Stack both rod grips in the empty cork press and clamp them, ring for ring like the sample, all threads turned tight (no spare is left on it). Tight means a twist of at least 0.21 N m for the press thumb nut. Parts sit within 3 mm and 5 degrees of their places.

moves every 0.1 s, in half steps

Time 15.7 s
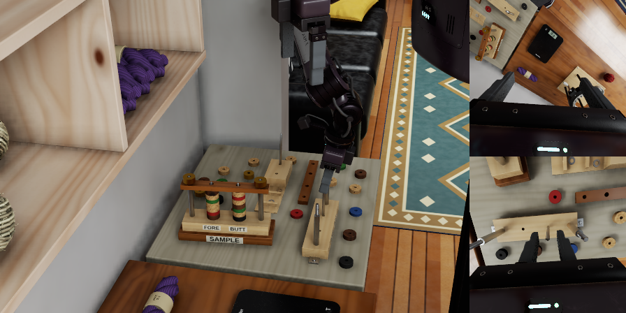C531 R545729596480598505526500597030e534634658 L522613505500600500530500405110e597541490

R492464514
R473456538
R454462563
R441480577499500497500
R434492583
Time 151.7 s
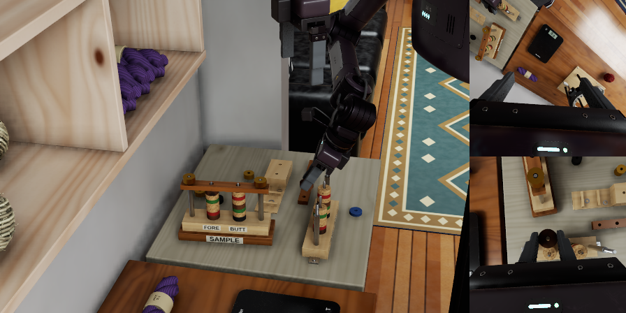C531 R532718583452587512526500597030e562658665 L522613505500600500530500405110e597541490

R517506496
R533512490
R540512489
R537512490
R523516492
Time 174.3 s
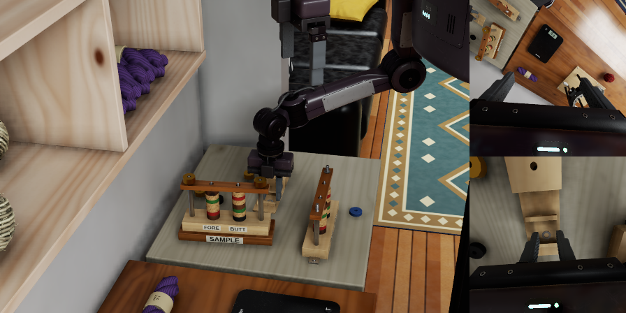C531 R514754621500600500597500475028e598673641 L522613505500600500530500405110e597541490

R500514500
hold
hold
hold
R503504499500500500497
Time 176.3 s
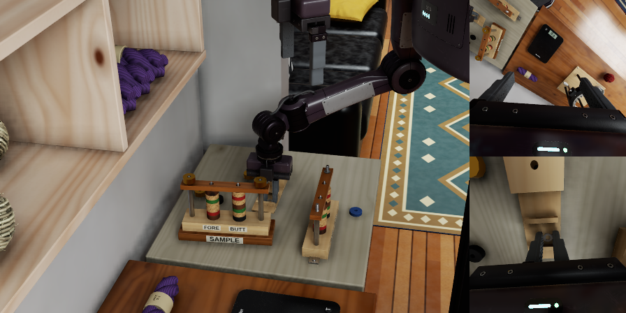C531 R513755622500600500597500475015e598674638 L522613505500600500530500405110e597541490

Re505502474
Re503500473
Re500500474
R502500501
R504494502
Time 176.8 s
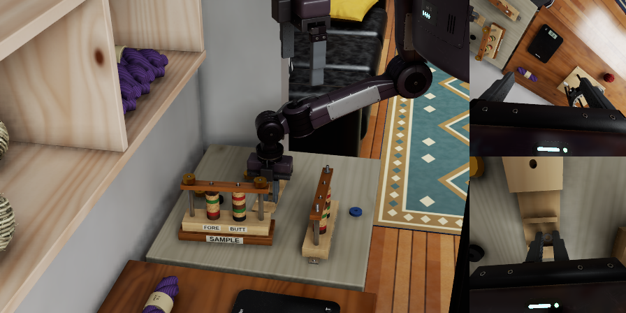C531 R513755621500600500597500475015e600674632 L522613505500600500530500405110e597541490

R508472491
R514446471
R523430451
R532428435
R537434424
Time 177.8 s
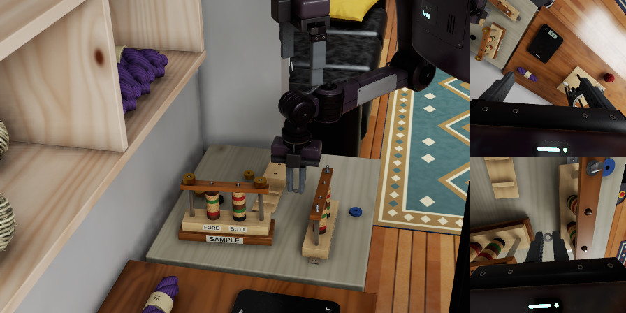C531 R527728591500600500597500475015e603673641 L522613505500600500530500405110e597541490

R538444416
R538446421e452502490
R532456435
R522470453
R514482473
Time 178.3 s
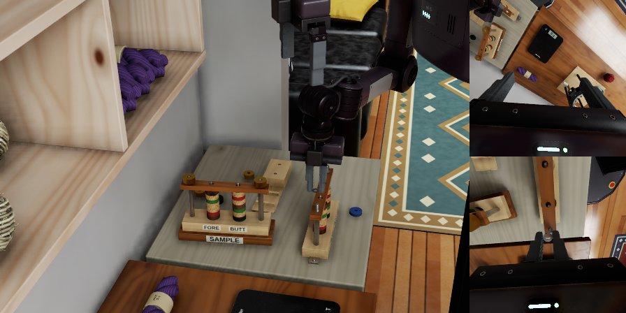C531 R537714570500600500597500475015e592674639 L522613505500600500530500405110e597541490

hold
hold
hold
hold
R500514500
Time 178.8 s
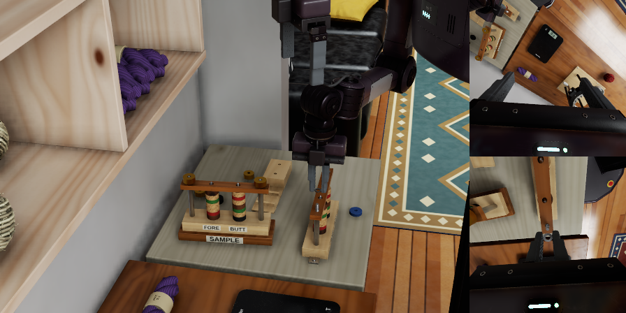C531 R538713568500600499597500475015e592674639 L522613505500600500530500405110e597541490

R500530500
R502534501
R502530501
R501522503
R501514503
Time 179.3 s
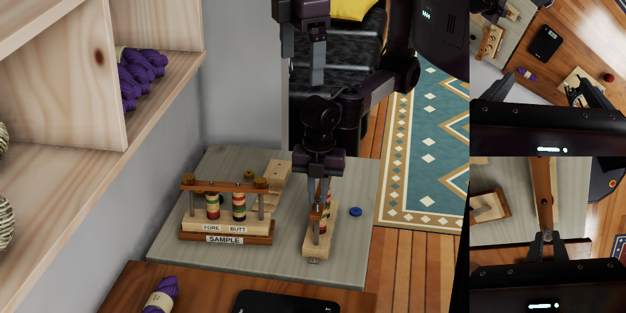C531 R538720568500600499597500475015e594674638 L522613505500600500530500405110e597541490

R501510503
R502508501
R502504501
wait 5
R501498503
hold
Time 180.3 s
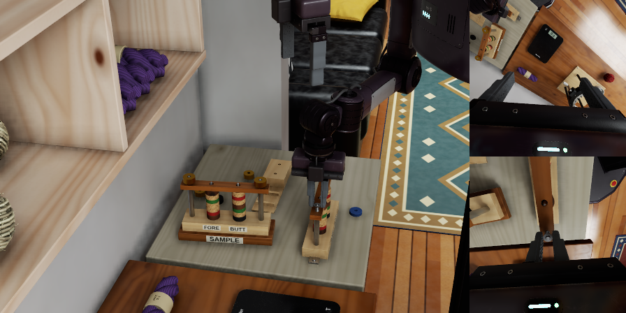C531 R538722568500600499597500475015e595674637 L522613505500600500530500405110e597541490

hold
hold
R502514501
R502526501
R503518503
hold
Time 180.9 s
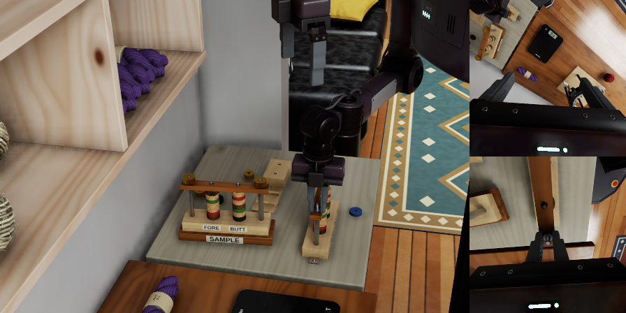C531 R538726568500600499597500475015e596674637 L522613505500600500530500405110e597541490

hold
R502500501
R502500501500500500529
hold
hold
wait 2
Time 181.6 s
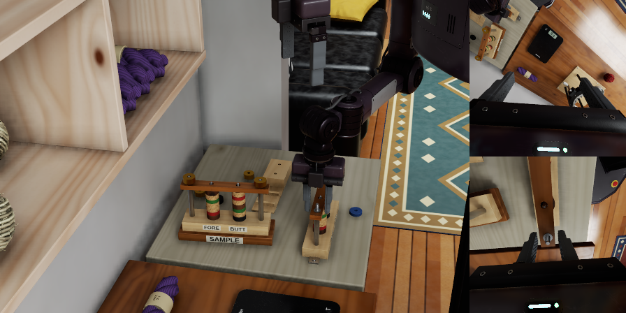C531 R538726568500600499597500475041e596674637 L522613505500600500530500405110e597541490

hold
R502496501
R502486501
R499476506
R489468530500492500500
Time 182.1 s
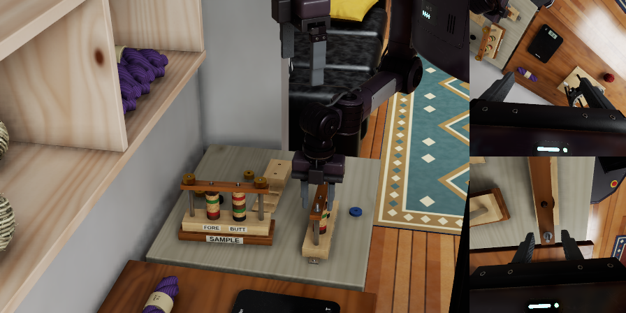C531 R538724568500600499597500475044e596674638 L522613505500600500530500405110e597541490

R477468558500482500500
R469488578500478500500
R464508589500478500500
R463518591500478500500
R461520590502478501500
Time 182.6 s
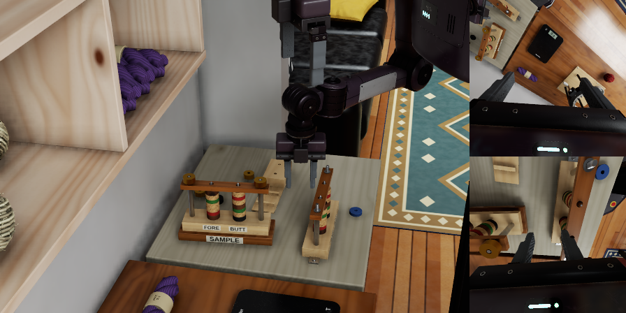C531 R529722588500600499600499494044e603673640 L522613505500600500530500405110e597541490

R461518590501478503500
R461518592499478502500
R463518591500478500500
R463518591502478501500
R461518592502478501500
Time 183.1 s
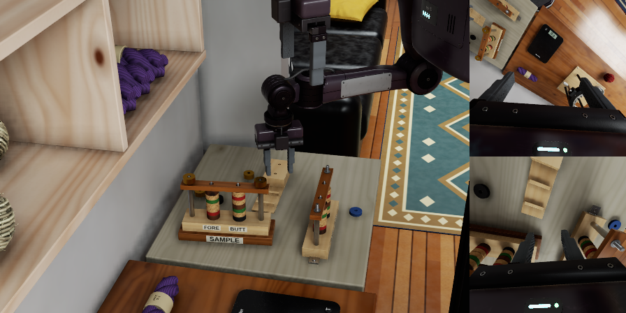C531 R518727613500600499599500515044e606673635 L522613505500600500530500405110e597541490

R461518592502478501500
R461516590499478502500
R462518588499478502500
R463528586502478501500
R466536585502478501500
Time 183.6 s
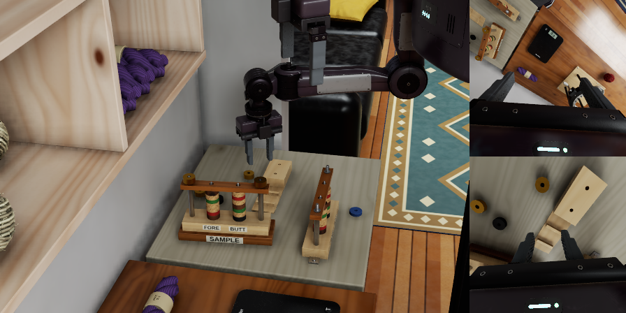C531 R506734638500600499593500535044e597674632 L522613505500600500530500405110e597541490

R470546576501480503500
R474552561501480503500
R483546545502484501500e466498518
R491530527500490500500e476498509
R498514510
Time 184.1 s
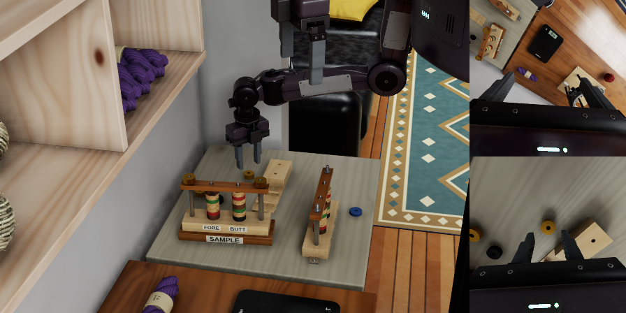C531 R500746652500600499587500549044e587673636 L522613505500600500530500405110e597541490

hold
hold
hold
hold
hold
hold
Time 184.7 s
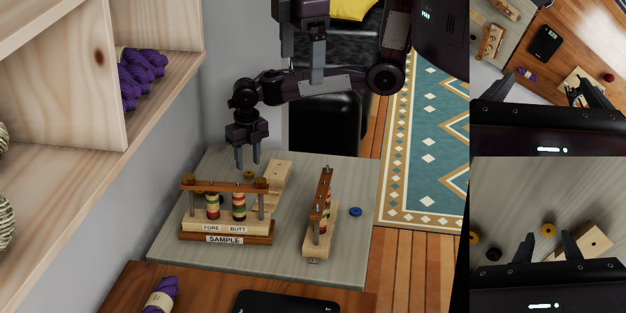C531 R500747653500600499586500550044e587673637 L522613505500600500530500405110e597541490

R502498496
hold
hold
hold
R504520500
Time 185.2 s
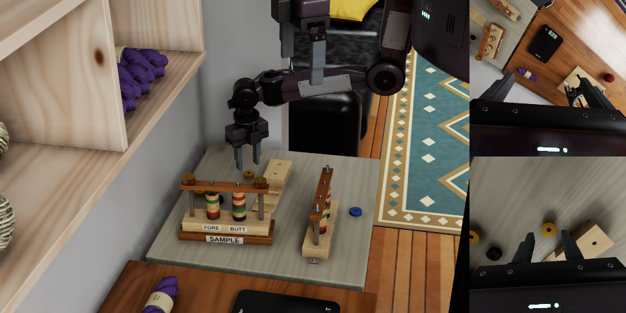C531 R500747653500600500586500550044e587673637 L522613505500600500530500405110e597541490

R504540500
R504540502
R502528501
R502514501
hold
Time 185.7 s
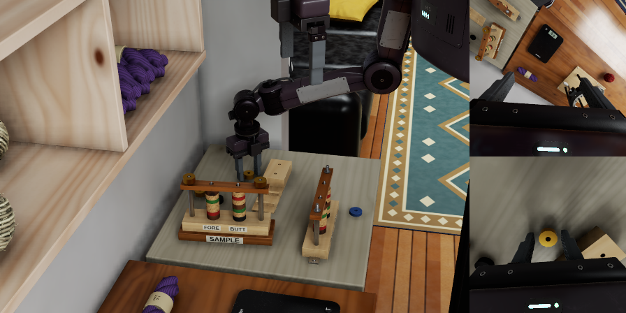C531 R500755653500600500586500550044e585673639 L522613505500600500530500405110e597541490

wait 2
R503498499500500500460
R503498499500500500460
R503498499500500500460
hold
R502498501502500501460
R502498501502500501472
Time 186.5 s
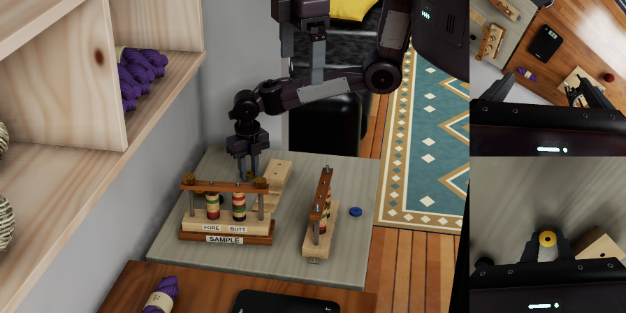C531 R500755653500600500586500550027e586673639 L522613505500600500530500405110e597541490

R503496499500498500500
R510476491500494500500
R520452483500490500500
R534432471500486500500
R546420459500482500500
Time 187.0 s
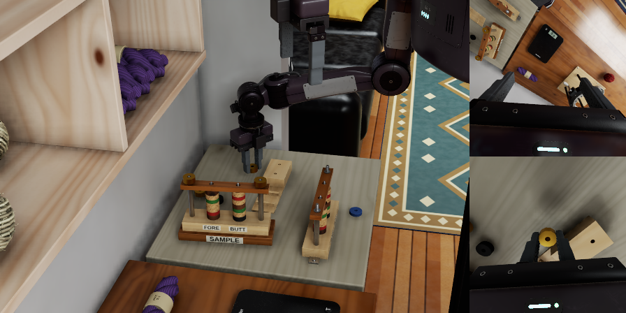C531 R504746649500600500583500556027e592674637 L521613505500600500530500405110e597541490

R556420450500480500500
R564428442498480499500
R568438438498480499500
R571446435501480498500
R574450434501478498500
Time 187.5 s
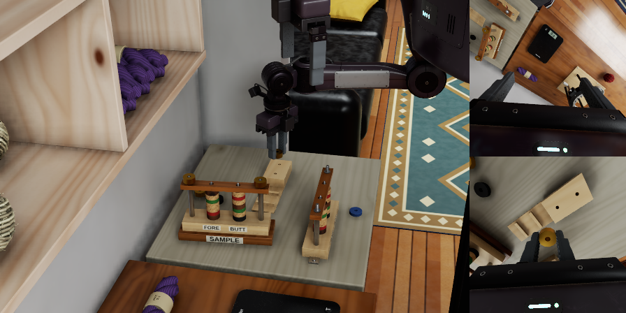C531 R521728634499600500571500571027e611672630 L522613505500600500530500405110e597541490

R574452434498478499500e567482501
R574452434498480499500e565480511
R575452432500480500500e556478517
R571452435500482500500e547478522
R566456441499482497500e537480525
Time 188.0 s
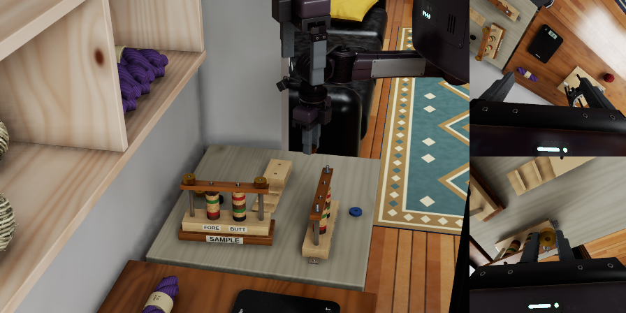C531 R541714616499600501556500583027e629666634 L522613505500600500530500405110e597541490

R552468455499486497500e524486521
R535478469500490500500e512494514
R517490486e505498504
Re499500497
R502500501
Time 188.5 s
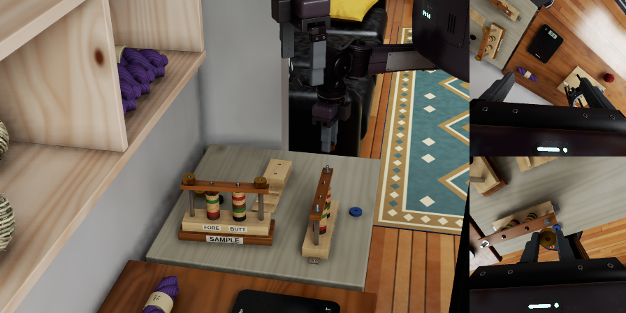C531 R549709608500600500549500587027e633664638 L522613505500600500530500405110e597541490

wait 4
R501500503
hold
hold
hold
R502518501
R502538501498500499500
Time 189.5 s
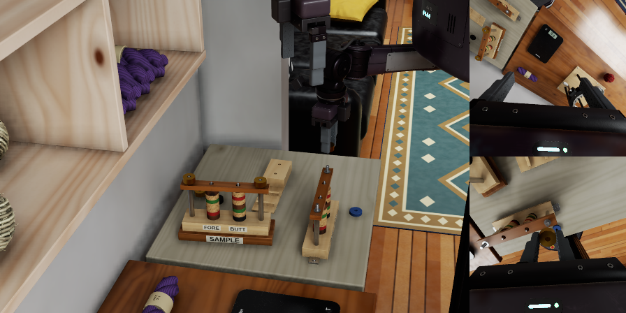C531 R548711609500600500549500587027e632664638 L522613505500600500530500405110e597541490

R501546503
R501542503
R502528501
R502516501
R502510501
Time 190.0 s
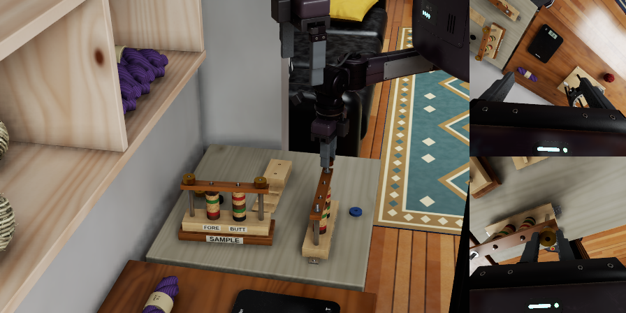C531 R548720609500600500549500587027e631664642 L522613505500600500530500405110e597541490

R503508499
R502510501
hold
hold
R502496501
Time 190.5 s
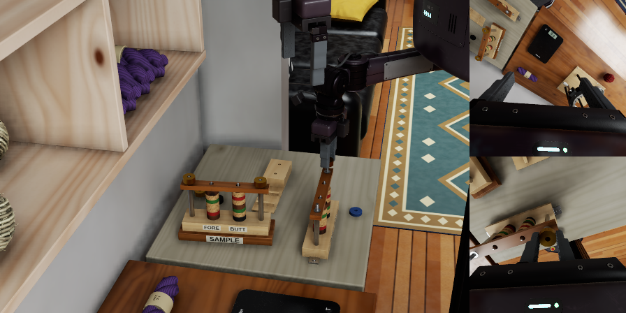C531 R548720609500600500549500587027e631664642 L522613505500600500530500405110e597541490

R502480501
R502460501
R504450500
R506456501
R506466502
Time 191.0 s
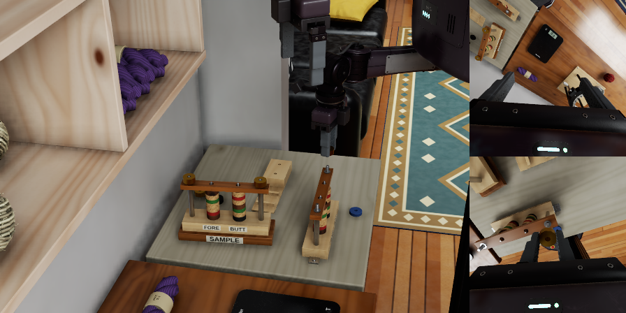C531 R549711609500600500549500587027e633663637 L522613505500600500530500405110e597541490

R502482501
hold
hold
hold
R502518501
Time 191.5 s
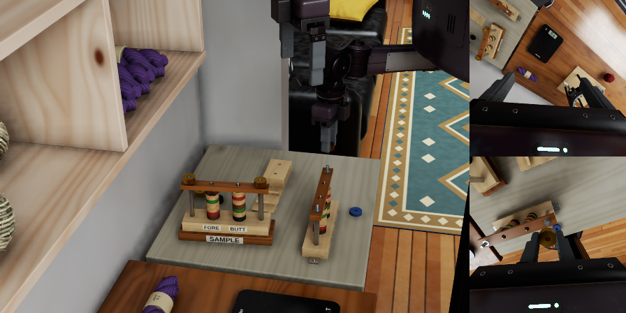C531 R548709609500600500549500587027e633663636 L522613505500600500530500405110e597541490

R502538501
R502544501
R500540500
R500530500
R501516503
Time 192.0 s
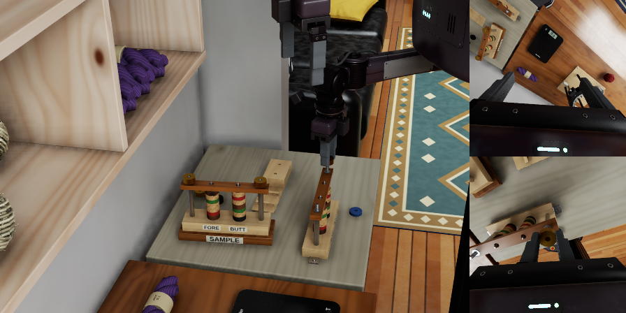C531 R548720608500600500549500587027e631664641 L522613505500600500530500405110e597541490

R502510501
R502508501
R502506501
hold
hold
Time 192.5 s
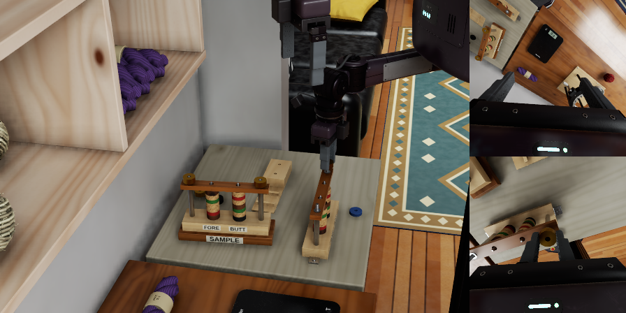C531 R548722608500600500549500587027e631664642 L522613505500600500530500405110e597541490

hold
R502508501
R502514501
R502510501
hold
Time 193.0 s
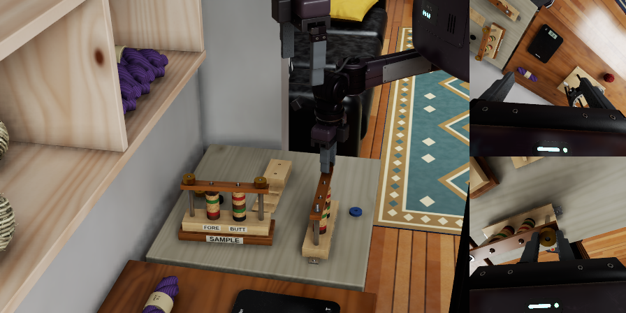C531 R548723608500600500549500587027e630664643 L522613505500600500530500405110e597541490

hold
R501502503502544501500
R501502503502588501500
R501502503500606500500
R501502503500608500500
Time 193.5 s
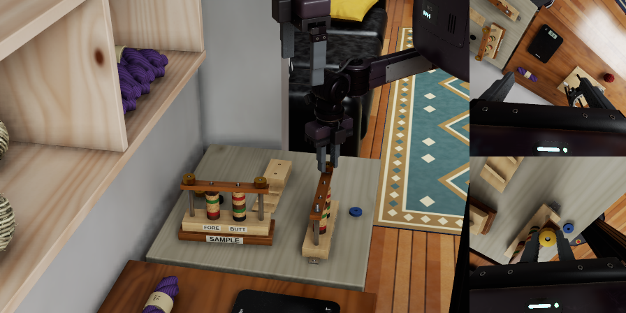C531 R548724608500600500591500542027e630664646 L522613505500600500530500405110e597541490

R501502503500606500500
R503502503500606500500
R503502503500608500500
R503502503500608500500
R504502502500608500500
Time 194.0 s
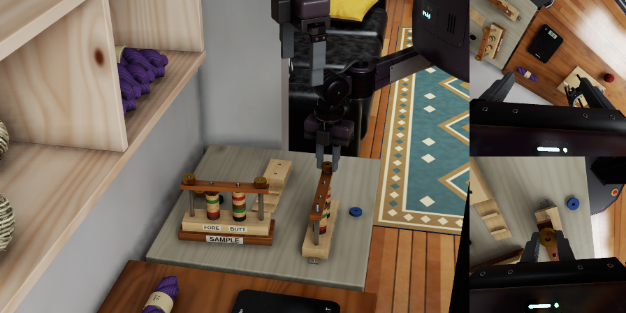C531 R548724608500600500584500446027e628663652 L522613505500600500530500405110e597541490

R504502502500608500500
R504502502500606500500e475508518
R504502502500608500500
R504502502500608500500
R504502502500606500500
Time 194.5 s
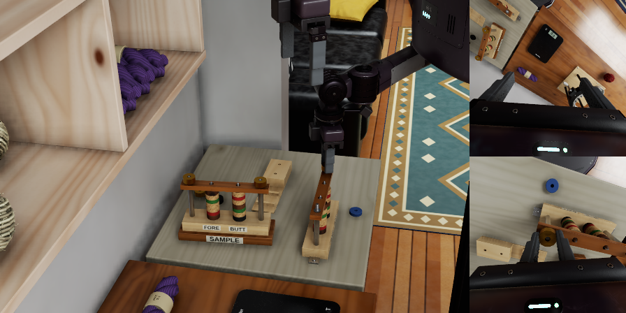C531 R548724609500600500500500400027e622665657 L522613505500600500530500405110e597541490

R504502502500606500500
R504502502500608500500
R504502502500608500500
R504502500500606500500
R504502500500606500500
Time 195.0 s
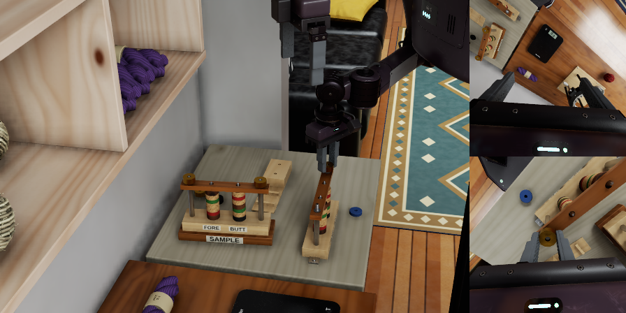C531 R548724609500600500416500446027e615666660 L522613505500600500530500405110e597541490

R504502500500608500500
R504502500500608500500
R503502499500606500500e492504494
R503502499500608500500e507502490
R503502499499600502500
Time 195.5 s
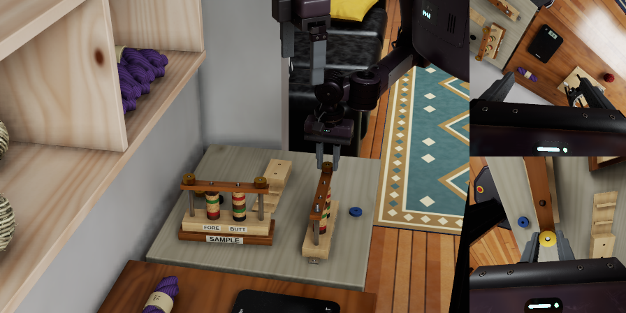C531 R548724609500600500409500542027e611667661 L522613505500600500530500405110e597541490

R502502501499562502500
R502502501500522500500
hold
hold
R502502501500536500500e512502492
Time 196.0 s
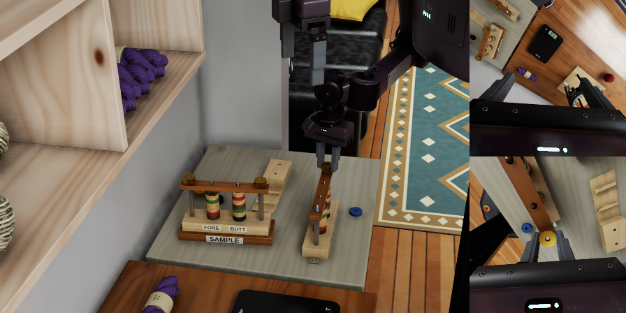C531 R548724609500600500418500557027e609667661 L522613505500600500530500405110e597541490

R502502501500570500500e512502492
R502502501499584502500
R502502501500584500500e498502495
R502502501500584500500
R502502501499578502500e498502495
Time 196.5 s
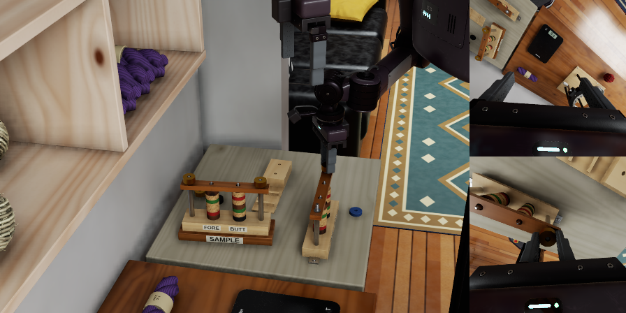C531 R548724609500600500484500599027e610667661 L522613505500600500530500405110e597541490

R502502501500548500500e502502494
R502502501500518500500
hold
hold
R502502501500500500510
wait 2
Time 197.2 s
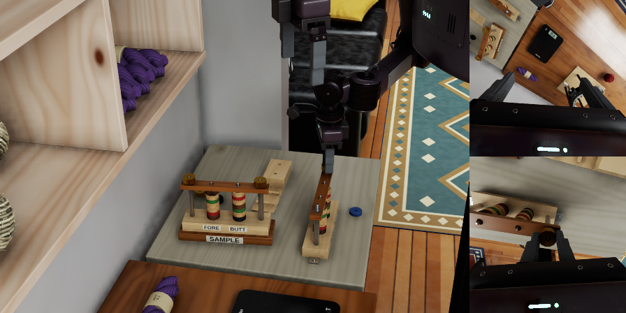C531 R548724609500600500499500600027e610667661 L522613505500600500530500405110e597541490

hold
hold
hold
R502498501500476500500
R502498501500434500500
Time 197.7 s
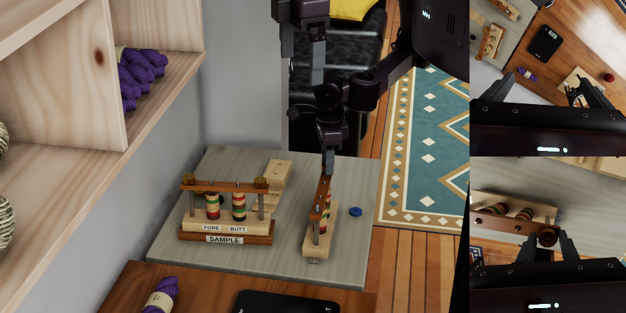C531 R548724609500600500492500600037e611667660 L522613505500600500530500405110e597541490

R502500501500406500500
R502500501499398502500
R502498501499398502500
R503498499500398500500
R502500501500396500500
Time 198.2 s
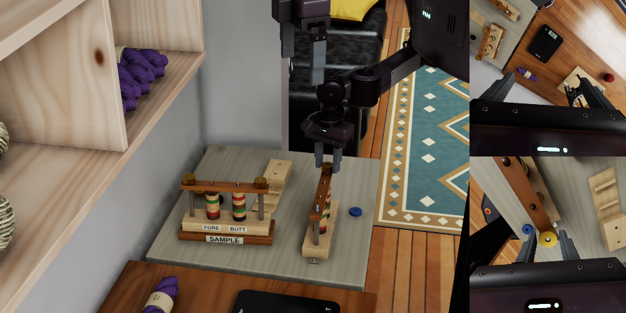C531 R548724609500600500420500561037e618666658 L522613505500600500530500405110e597541490

R502500501500396500500
R502498501500398500500
R502498501500398500500
R502500501500396500500
R502500501500396500500
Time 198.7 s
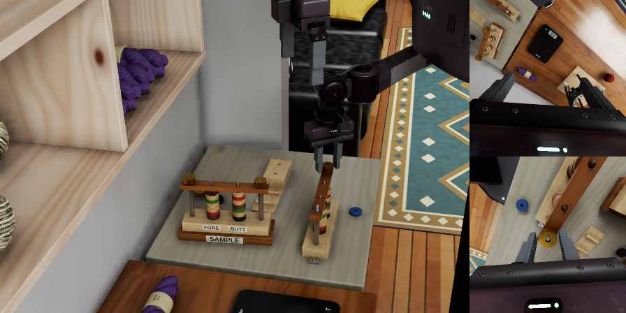C531 R548724609500600500405500467037e624664656 L522613505500600500530500405110e597541490

R502498501500398500500
R502498501500398500500
R502500501500396500500
R502500501498398499500
R502500501500398500500
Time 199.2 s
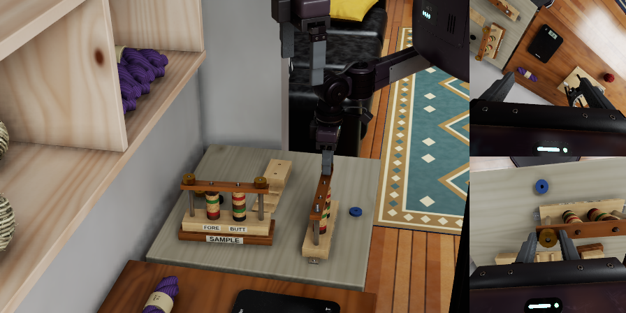C531 R548724609500600500484500401037e628664651 L522613505500600500530500405110e597541490

R503500499500398500500
R502498501500398500500
R502498501500396500500
R502500501500396500500
R502500501500398500500
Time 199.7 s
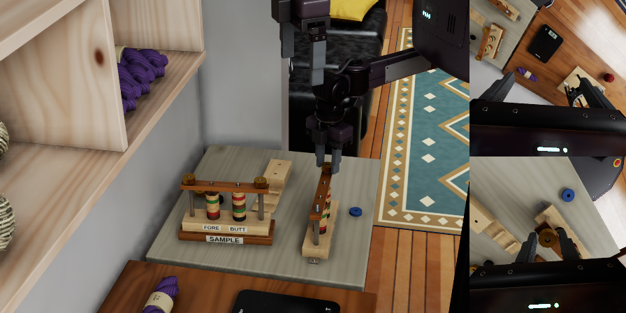C531 R548724608500600500574500432037e630664647 L522613505500600500530500405110e597541490

R502500501500398500500
R502498501500396500500e494508467
R502498501500396500500
R502500501500398500500
R502500501500398500500
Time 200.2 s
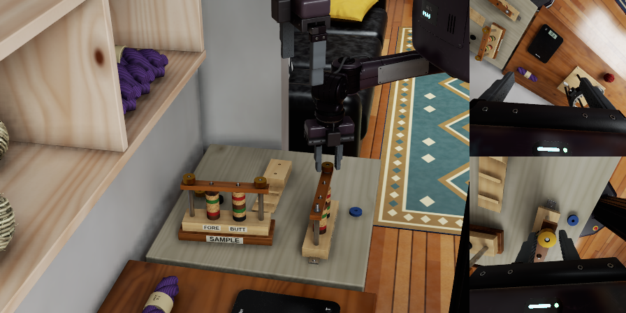C531 R548724609500600500597500524037e629665639 L522613505500600500530500405110e597541490

R502498501500398500500
R502500501500422500500
R502500501500462500500
hold
hold
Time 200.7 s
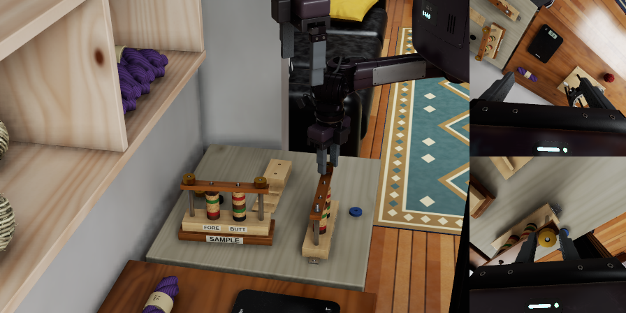C531 R548724608500600500570500572037e628666635 L522613505500600500530500405110e597541490

R502498501500500500463
hold
hold
hold
hold
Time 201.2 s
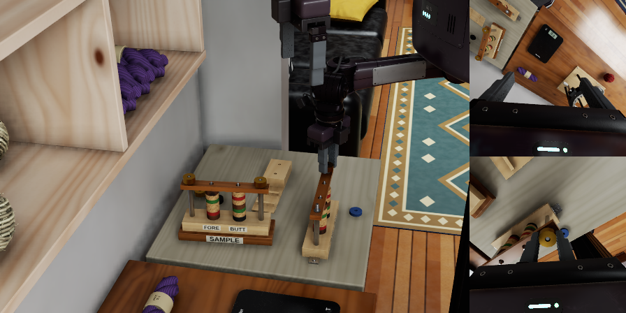C531 R548724608500600500570500572027e628666635 L522613505500600500530500405110e597541490

R501500503
R501500503500508500500
R501500503500544500500
R501500503500580500500
R501500503500596500500
